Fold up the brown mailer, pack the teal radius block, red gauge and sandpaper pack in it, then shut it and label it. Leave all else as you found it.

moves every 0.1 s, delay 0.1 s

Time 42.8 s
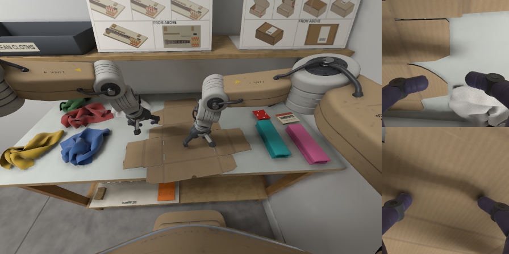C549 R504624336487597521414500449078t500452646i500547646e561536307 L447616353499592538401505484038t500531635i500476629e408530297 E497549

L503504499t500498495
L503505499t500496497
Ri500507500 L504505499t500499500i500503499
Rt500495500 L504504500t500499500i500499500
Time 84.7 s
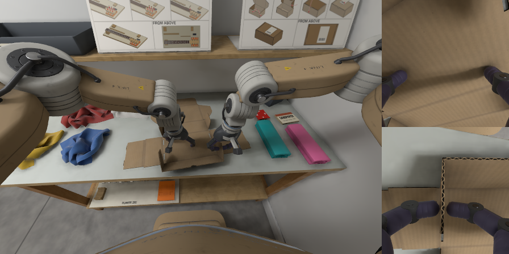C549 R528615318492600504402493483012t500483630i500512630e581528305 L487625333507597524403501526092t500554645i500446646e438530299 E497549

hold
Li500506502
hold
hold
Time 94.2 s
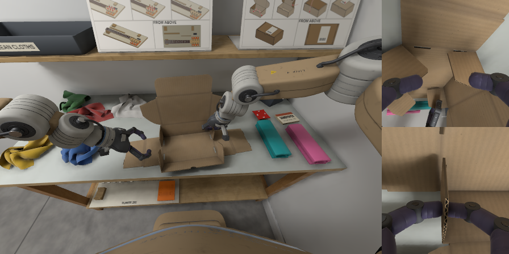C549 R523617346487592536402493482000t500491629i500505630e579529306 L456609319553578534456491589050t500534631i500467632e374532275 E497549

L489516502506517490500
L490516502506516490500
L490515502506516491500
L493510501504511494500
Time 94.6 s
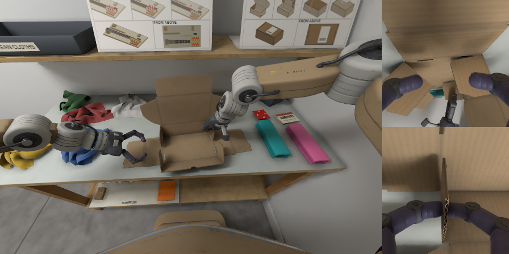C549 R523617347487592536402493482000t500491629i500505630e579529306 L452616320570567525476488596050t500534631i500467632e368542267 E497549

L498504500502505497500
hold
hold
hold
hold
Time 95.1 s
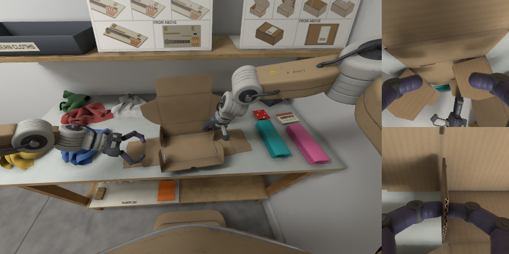C549 R523617346487592536402493482000t500491629i500505629e579529306 L451618321574563522483487598050t500534631i500467632e368545267 E497549

hold
hold
L502498499
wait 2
L501499499
Lt500502501i500498501
Lt500514506i500485507
Lt500538507i500460509
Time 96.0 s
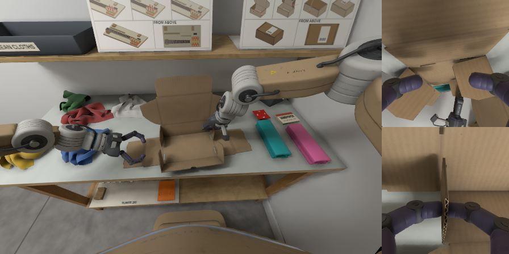C549 R523617346487592536402493482000t500491629i500505629e579529306 L451618321574563522483487598050t500534632i500467632e368545267 E497549

Lt500552499i500445500
Lt500550489i500447489
hold
Lt500514492i500486491
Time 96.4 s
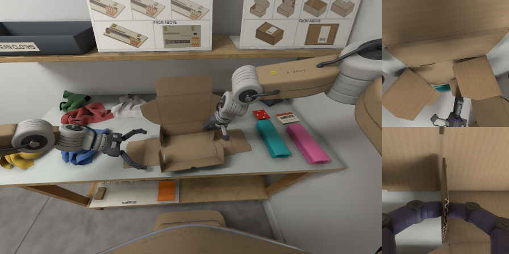C549 R523617346487592536402493482000t500491629i500505629e579529306 L451618321574563522483487598126t500588634i500412637e368545267 E497549

Li500497497
hold
Rt500512492i500483490 L505501500
Rt500511493i500484491 L515505502500501500500e509502513
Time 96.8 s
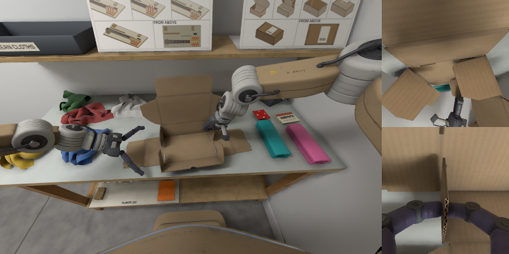C549 R523617346487592536402493482000t500491629i500505629e579529306 L451618321574563522483487598126t500602626i500398629e368545267 E497549

Ri500485492 L524509504501502500500e515506520
Rt500510493 L529510505502502501500e518508522
Ri500486492 L529509503e518509520
Rt500510494 L530505503e518507519
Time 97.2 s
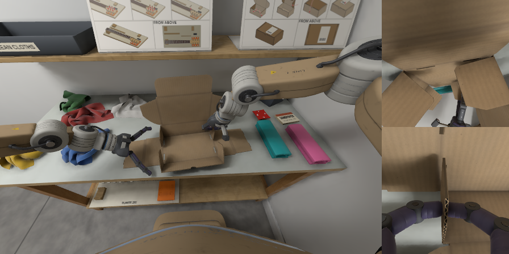C549 R523617346487592536402493482000t500491629i500505630e579529306 L459622322575563521485486598126t500602626i500398629e373547274 E497549

Ri500486493 L528500503501500500500
L524499502
L516498501500500500500t500495505i500506504
L506497501498500500500
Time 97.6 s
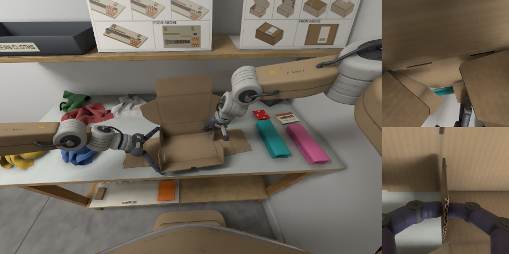C549 R523617346487592536402493482000t500491629i500505630e579529306 L470623324575563521486485598126t500602626i500398629e379549280 E497549

L499496501498500500500t500499500i500501501
L497496501498500500500t500497501i500506505
L497497502497500500500t500492505i500515510
L498497502496500499500t500489507i500521512
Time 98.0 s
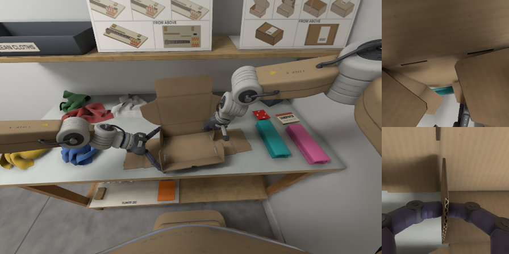C549 R523617346487592536402493482000t500491629i500505630e579529306 L471623324575563519486487598126t500598629i500401631e380549281 E497549

L500496503497500499500
L501496503497500500500t500490506i500519509
L502497502497500500500t500485509i500521508
L502498501497499500500
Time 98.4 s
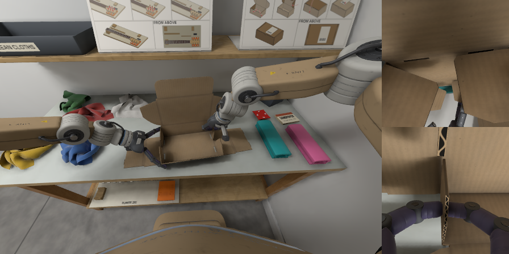C549 R523617346487592536402493482000t500491629i500505630e579529306 L470622325576564516486492599126t500590634i500414639e381548282 E497549

L501499501t500487507
L501499501498500500500t500489506i500515506
hold
L501499500497500500500t500490505i500516506
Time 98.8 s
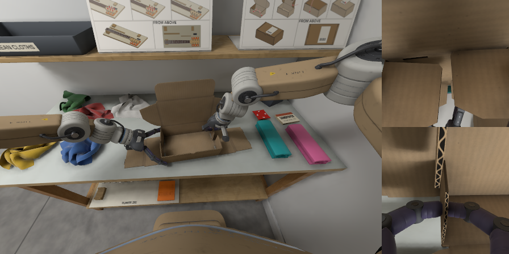C549 R523618346487592536402493483000t500490629i500505631e579529306 L470622326576564515485495599126t500583639i500421642e381548282 E497549

Rt500506496i500492495 Lt500489505i500517506
Rt500501499i500498499 L502500500t500488505i500517506
Rt500498500i500501500 Lt500484508i500521508
Rt500496500i500504500 Lt500489507i500514507
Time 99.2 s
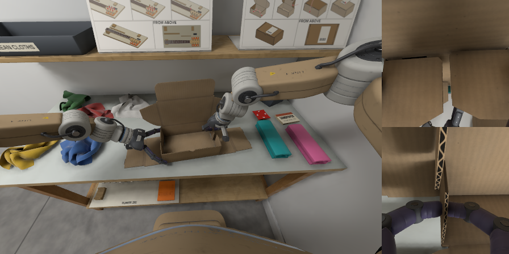C549 R523618346487592536402493482000t500490629i500505630e579529306 L470621326576564514485497599126t500581641i500422643e381547282 E497549

Rt500492501i500511500 Lt500492505i500510505
Rt500482501i500520500
Rt500482501i500516500 Lt500492503i500510504
Rt500493500 Lt500494503i500508504
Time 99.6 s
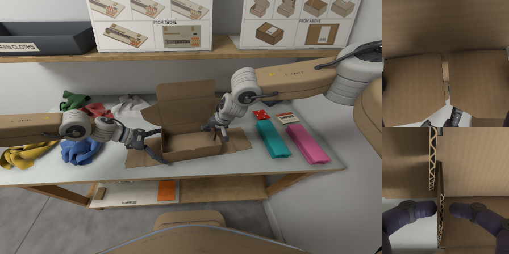C549 R523618346487593536402493482019t500480631i500515631e579530306 L470621327576564514485496599126t500581643i500422644e382547282 E497549

Rt500502500 Lt500495502i500507503
Lt500496502i500507503
Rt500503499 Lt500496502i500507503
Li500506503
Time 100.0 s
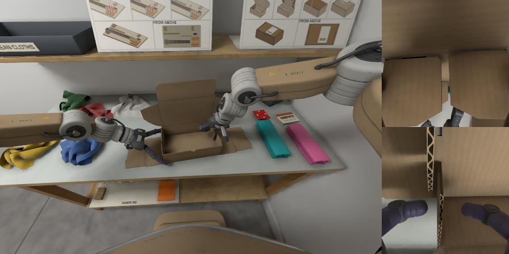C549 R523618346487593536402493482035t500473631i500525630e579530306 L470621326576564514485497599126t500582642i500420643e382547282 E497549

R502492497499501500500t500497499i500503500
R506474492495501499500t500497500 Li500506503
R515465488492500499500
R530475486490500498500 Li500507503
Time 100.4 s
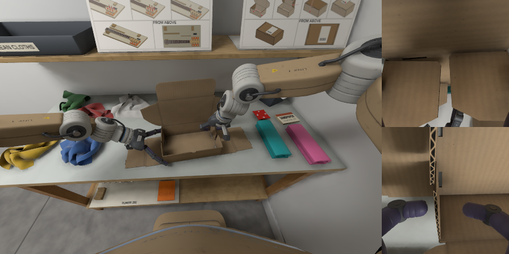C549 R524614345488594533402493483038t500472630i500527631e579527305 L470622326576564513485497599126t500583641i500418643e382548282 E497549

R544490485489501498500 Lt500495503
R549501487490501499500
R549509491492501499500e531503490
R546519497495500498500
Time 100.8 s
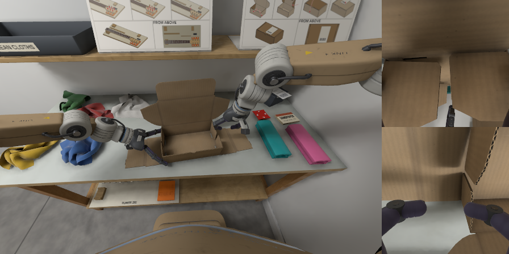C549 R539608339490597520401493485039t500472630i500528631e592523301 L470622326576564513485497599126t500584641i500418642e382548282 E497549

R542526502
R542530504500500499500
R535526503
R520515501501500499500
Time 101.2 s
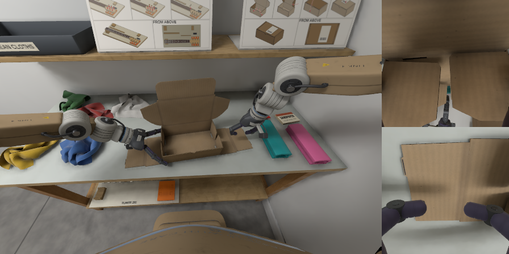C549 R557618339491598516401494485039t500472630i500528631e603528298 L470621326575564513485497599126t500584641i500417642e381547282 E497549

hold
Li500508504
hold
hold
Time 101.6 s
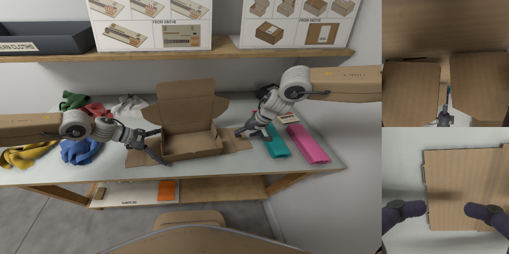C549 R562622340492598516401494485039t500472630i500528631e605530297 L470621326575564513485497599126t500584641i500417642e381547282 E497549

Li500508503
R501498499 L499499498
Lt500495502i500507503
Lt500494503i500509504
R500498499 Lt500492503i500512505
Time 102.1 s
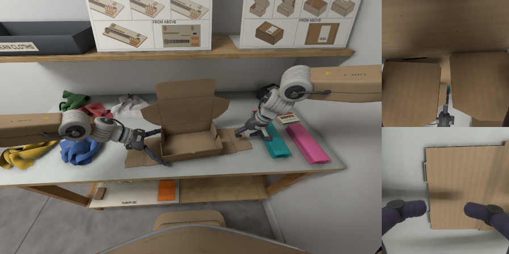C549 R563622340492598517401495485039t500472630i500528631e605530296 L470621326575564513485497599126t500584641i500418642e381547282 E497549

Lt500490504i500515506
R500499500 L500499499i500516506
R501506501 Lt500490505i500518507
R502515503 Lt500490505i500519507
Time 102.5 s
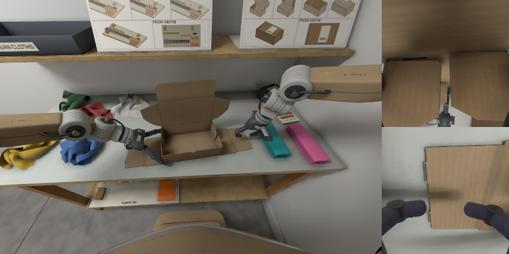C549 R563622340492598517401495485039t500472630i500528631e605530297 L470621326576564513485497599126t500582642i500420643e381547282 E497549

R503518504500499500500
R502515504 Lt500491504i500515506
R496507501 Lt500493503i500512505
R490502498 Lt500494503i500509504
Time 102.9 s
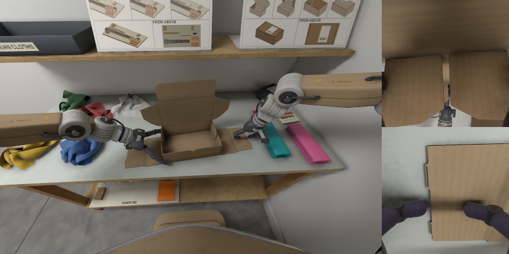C549 R563629342492598516401494484039t500472629i500527629e604534298 L470621326576564513485497599126t500582642i500422644e381547282 E497549

R490500497499500506500 Lt500495502i500508503
R495498498498500514500i500503502 Lt500495502i500507502
R498497498497500519500t500502501 Lt500495502i500506502
R499496498497500521500i500501500e524509485
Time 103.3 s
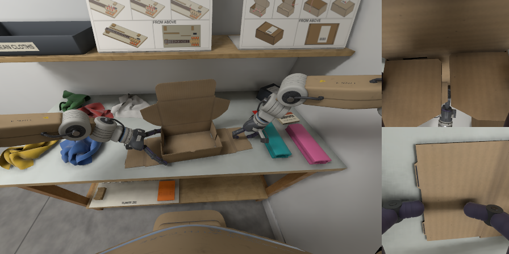C549 R561628342481597515403483485042t500469629i500528631e606535297 L470621326576564513485497599126t500583642i500420643e381547282 E497549

R499495498497499521500t500503502 Li500508504
R500496498497499520500t500504502 Lt500493503i500512505
R500497499497500519500t500505501 Lt500492504i500514506
R499498499497500519500t500505500
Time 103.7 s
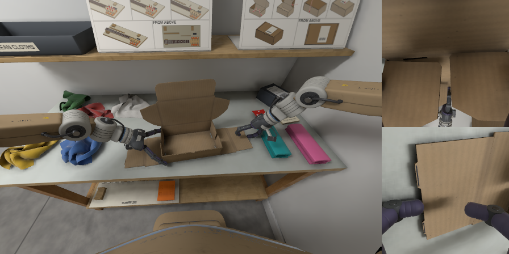C549 R561625342457590511410459486043t500469631i500528630e615538291 L470622326576564513485497599126t500583641i500419643e381547283 E497549

R498499498497499518500t500505500 Lt500491504i500515506
R498498498498499516500 Lt500492504
R496492497498499513500 Li500513505
R492483496498499510500
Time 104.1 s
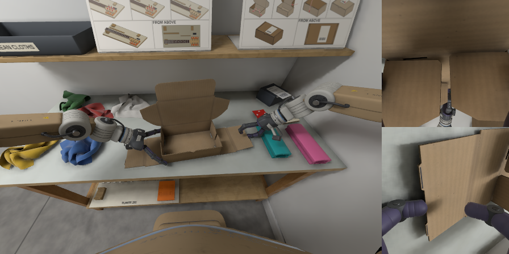C549 R561622343441580508420442488039t500473630i500528630e619541287 L469621326575564513485497599126t500582642i500420643e381547283 E497549

R485478496500499504500 Lt500493503i500512505
R478478495501500498500
R471487493501500494500 Lt500494503i500511505
R467494493501499491500t500503500 Li500512505
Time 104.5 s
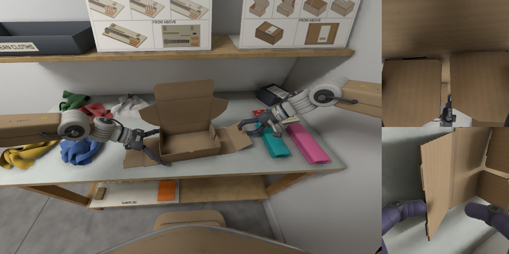C549 R557615342440579509420441488040t500472630i500528630e620540286 L469621326575564513485497599126t500583641i500419643e380547282 E497549

R468491494502499489500e480484517 Lt500493504i500513505
R471480494502500487500t500500499e476478517 Lt500494503i500510504
R467473493502500486500e469474520 Lt500497501i500504502
R460471492502500485500t500500499e459473523 Lt500500499i500499499
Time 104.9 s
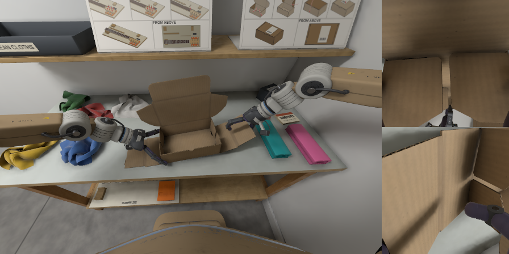C549 R544611339454588510412455486039t500473630i500528630e614534291 L470622326576564513485497599126t500583641i500420643e381547282 E497549

R456473492502500486500e453472522 Lt500503498i500497498
R453477491502500487500e446474520 Li500498499
R451483491502500488500 Lt500501500
R451491490502500489500
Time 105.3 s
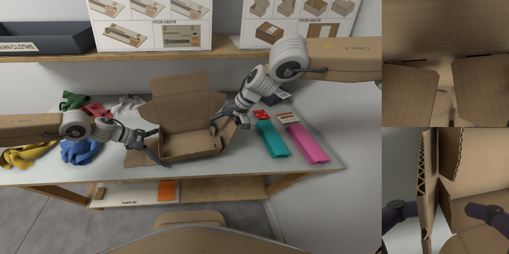C549 R527601337471595513405473485040t500472630i500529630e596522300 L470622326576564513485497599126t500589638i500412639e381547282 E497549

R455505490502500490500t500500501 Lt500497501i500505502
R462518492502500491500 Lt500496502i500506503
R484518496501499497500t500506499 Lt500495502i500508504
R511510500500500503500t500510498 Lt500494503i500510505
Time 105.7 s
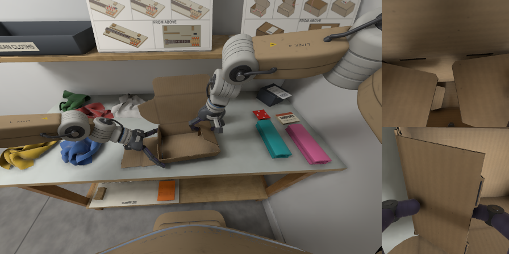C549 R511604334486598515402488484046t500466631i500529631e572520304 L469622326576564513485497599126t500590636i500411638e381548282 E497549

R531504503499500507500t500503500i500495498 Lt500491505i500515507
R537502504498500508500t500501501i500491496 Lt500487507i500522509
R536495505498500512500t500501501i500491497e553505490 Lt500483508i500528510
R532485504497500516500t500497501i500504501
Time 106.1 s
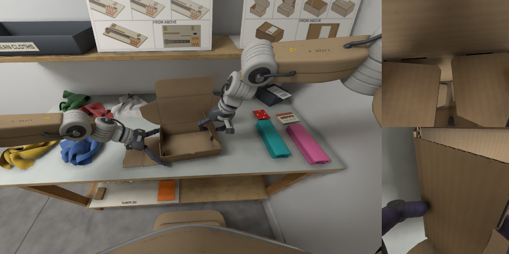C549 R522606336477596514403479485035t500472629i500525629e582523304 L470622326576564513485497599126t500584640i500419642e382547282 E497549

R532478504497500519500t500496501 Lt500489505i500516506
R534478505497500520500 Lt500487506i500515506
R537481507497500520500 Lt500491505i500511505
R539485508497500519500 Lt500493504i500509505
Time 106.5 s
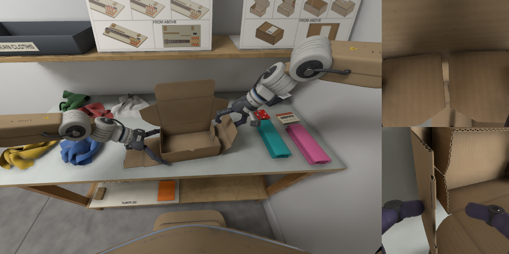C549 R534597338452587510412454486044t500469630i500529630e606525295 L470621326576564513485497599126t500580642i500422643e381547282 E497549

R542494511497500518500 Lt500495503i500508504
R544506514497500517500t500501500 Lt500496502i500507504
R528524511498500513500 Lt500497502i500507503
R507539505499500508500 Li500506503
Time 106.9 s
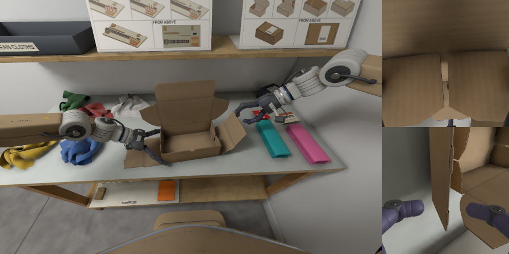C549 R551597343432573507427433488044t500469630i500530630e619533286 L470622326576564513485497599126t500581642i500419643e381547282 E497549

R487536499 Lt500497502
R477524495 Li500506503
R471512494500501501500e491508508 Lt500496502i500506503
R470508494500501503500
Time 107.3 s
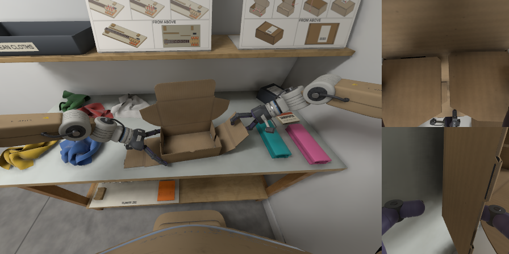C549 R546610343428570506430429489044t500470630i500530630e618542288 L470621326576564513485497599126t500583642i500418643e381547282 E497549

R469504494500500502500 Li500506503
R470500493
R469497493501500495500
R469495494502500490500
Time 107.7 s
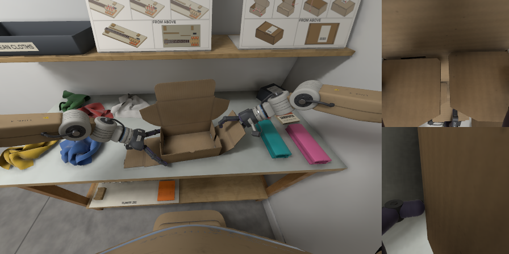C549 R533612341427569506431428489044t500470630i500530630e614544291 L470621326576564513485497599126t500583642i500417642e381547282 E497549

R473495495502500486500 Lt500496502
R479499495503500484500
R486504496503500482500
R491506497503500482500
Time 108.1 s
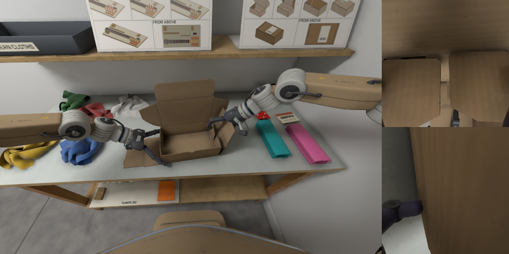C549 R524612340443582508418444487045t500468630i500530630e606539297 L470622326576564513485497599126t500583642i500417642e381547282 E497549

R495506498503500482500t500502499
R497508498503500482500
R498512498503500481500t500503499e459486512
R498516498503500482500t500503500e458491510 Lt500496502
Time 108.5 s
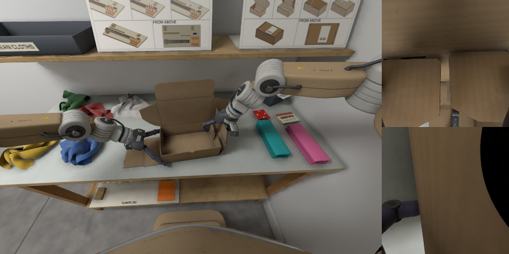C549 R523614340466593512407468485046t500468630i500530630e593533303 L470621326576564513485497599126t500583642i500417642e381547282 E497549

R499514498502500487500t500504500e469499507
Rt500506500
Rt500508499
Rt500509499
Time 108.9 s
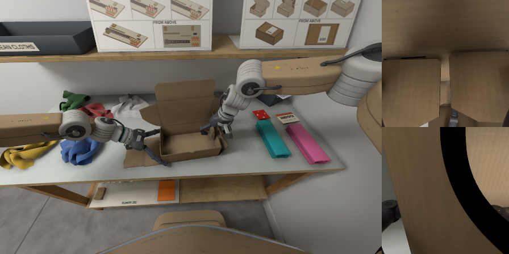C549 R523618340481597515403484484049t500465631i500530630e581530306 L470622326576564513485497599126t500583641i500417642e381547282 E497549

Rt500510498
R501498498500500502500t500511498
R507485497499500506500
R514471496498500510500t500511497
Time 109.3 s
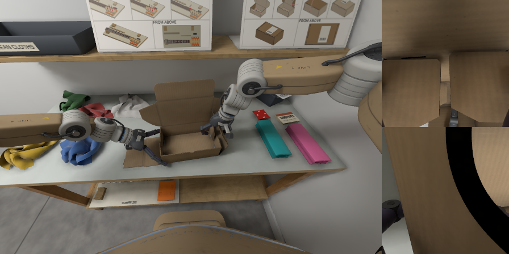C549 R524617339480597514403483484046t500467632i500530630e582530305 L470622326576564513485497599126t500583641i500417642e381547282 E497549

R520463498498500513500
R522463500498500515500
R524466502498500516500t500500499
R526470503497500517500t500496500
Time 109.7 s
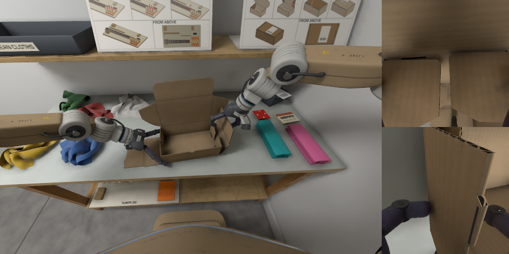C549 R531603339462592512408464485037t500477629i500530630e598526300 L470622326576564513485497599126t500583641i500417642e381547282 E497549

R529475504497500517500t500494501
R532481505497500517500t500494502e533505478
R535486505497499517500e528507480
R539492505497499516500
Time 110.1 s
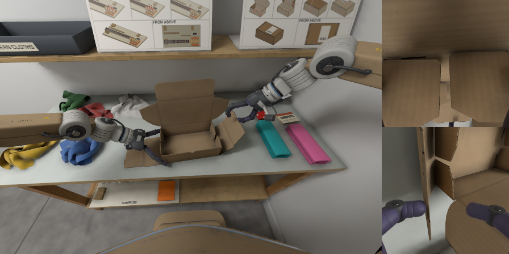C549 R543593341441581508419443487043t500470630i500530630e614528290 L470621326576564513485497599126t500583641i500417642e381547282 E497549

R539501505498500513500
R534507505499500509500
R520505502
hold
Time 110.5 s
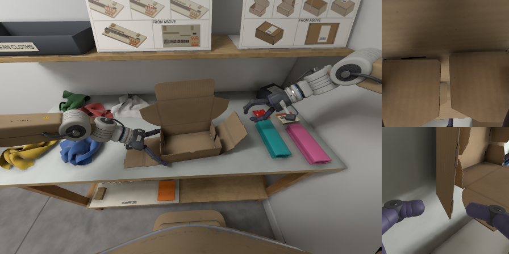C549 R557594344429570506430429488044t500470630i500530630e622532284 L470621326575564513485497599126t500583641i500417642e381547282 E497549

R499499498500501500500
hold
hold
R499498499
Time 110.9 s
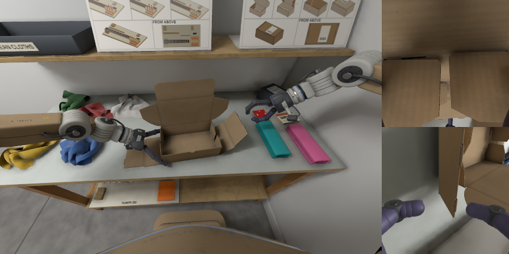C549 R558594343428569506430429489044t500469630i500530630e623533283 L470621326576564513485497599126t500583641i500417642e381547282 E497549

hold
R498498499
hold
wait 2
R496501496501500494500t500502500i500498501 L499499500t500497501i500505502
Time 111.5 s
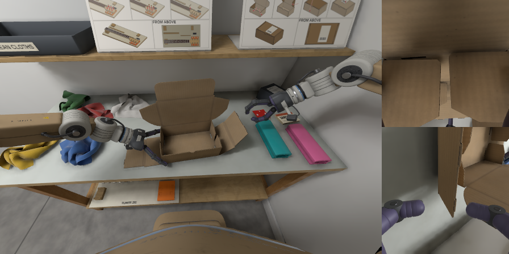C549 R558594344428569506430429489044t500469630i500530630e622533283 L470621326576564513485497599126t500583641i500417642e381547282 E497549

R493504494501500488500 Lt500499500i500501500
R491505494502500485500i500498500 L499499501t500502499i500499499
R491506494502500484500 Lt500503498i500497498
R488508493503500485500 Lt500505496i500495496
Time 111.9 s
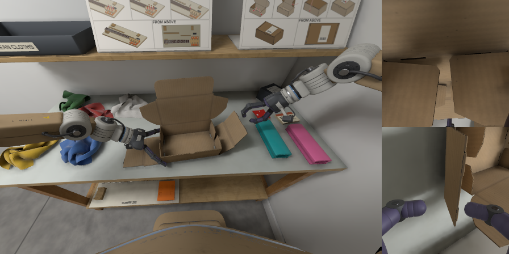C549 R555596342440580508420441488040t500471630i500528631e621531285 L470622327576564513485497599126t500587639i500413640e381547282 E497549

R485512493503500485500 Li500499498
R480517494502500487500 L500498499t500501499i500501500
R477519494501500489500 Li500502501
R484513496501500494500 Lt500498501i500502502
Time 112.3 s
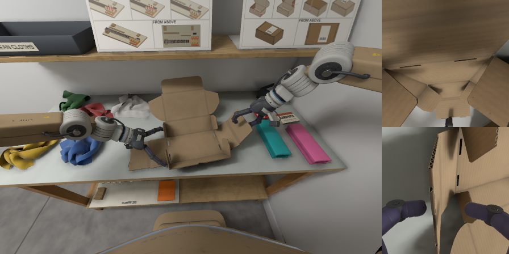C549 R549603340457590511410459486040t500471630i500528631e615528290 L470622327576564513485497599126t500590636i500411638e381547282 E497549

Li500502501
hold
hold
hold
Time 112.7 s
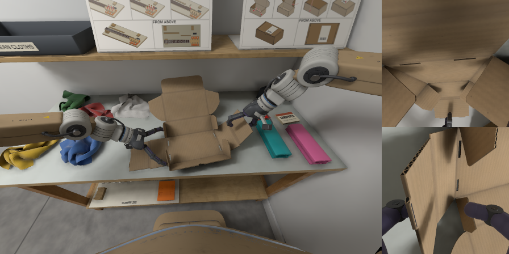C549 R546605339460591511409462485040t500471630i500528631e611529292 L470621327576564513485497599126t500589637i500414639e381547282 E497549

hold
R501499499500500499500
hold
hold
hold
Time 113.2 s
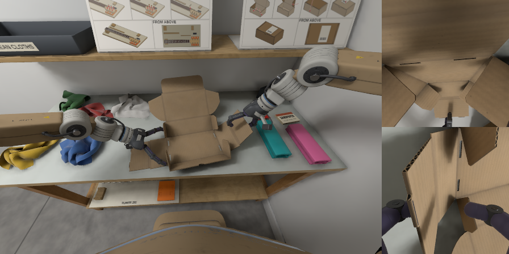C549 R547605339461591511408463485040t500471630i500528631e611528293 L470621327576564513485497599126t500588637i500414639e381547282 E497549

R500478499 L497503495498497503500t500513489i500486491
R499459498e496477497 L495508492497495505500i500484489
R491460496502496497500 L498511493497496506500i500487491
R480476494503492492500t500495501i500506503 L503512495498498505500
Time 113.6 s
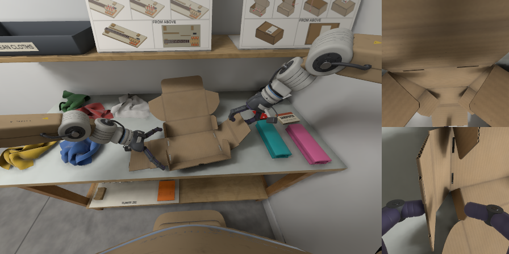C549 R546595339461591512408463485040t500471630i500528631e611524291 L468624325572568514481499598126t500600628i500401631e381547282 E497549

R471489494504490489500t500492508i500515515 L503507498
R466497494505489488500t500488513
R464502492505489488500t500489512 L500499499
R463506491506488488500t500490507
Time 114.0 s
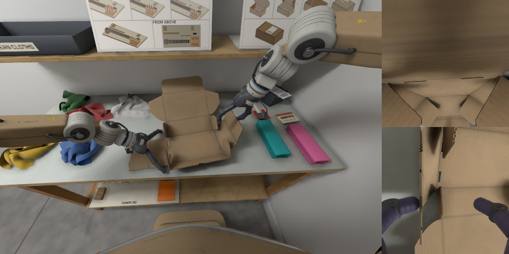C549 R535592337474596513407479469066t500460641i500542644e599516296 L469627324569571514480500598126t500601626i500398629e383548283 E497549

R462514490506487490500
R460523490506485493500t500500499
R462530491506484495500t500507496e459511510
R466535491505485496500
